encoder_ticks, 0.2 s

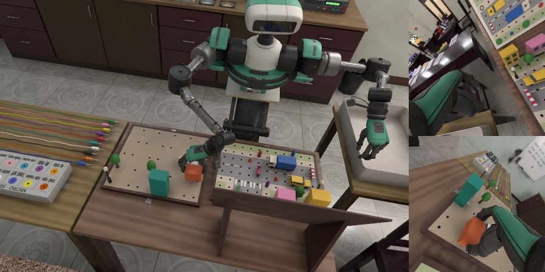R joints 98 27 -98 75 65 -108 133, 585 -207 893, 0 0 -100, 4 -100 0, 62, tips 15 9 125, 23 86 125, 6 86 125, -9 40 58, -21 40 53. L joints 107 97 -84 120 76 -71 34, 458 418 1024, 0 0 -100, -99 -17 0, 25, tips 15 -27 124, 24 -67 125, 7 -67 125, -10 -40 66, -22 -39 60. Torso joints 225. Base. Camera 1218 -101 1790, -68 -8 -73, -17 98 5
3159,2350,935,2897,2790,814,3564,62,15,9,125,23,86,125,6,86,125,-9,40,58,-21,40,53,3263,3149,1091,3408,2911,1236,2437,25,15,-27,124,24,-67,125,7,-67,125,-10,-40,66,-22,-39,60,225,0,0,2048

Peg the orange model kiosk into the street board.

3187,2386,920,2987,2786,830,3529,47,16,27,123,23,76,125,6,77,124,-10,41,57,-21,41,52,3262,3150,1090,3409,2910,1237,2437,26,15,-26,124,23,-66,125,7,-67,125,-10,-40,66,-21,-39,59,225,0,0,2048
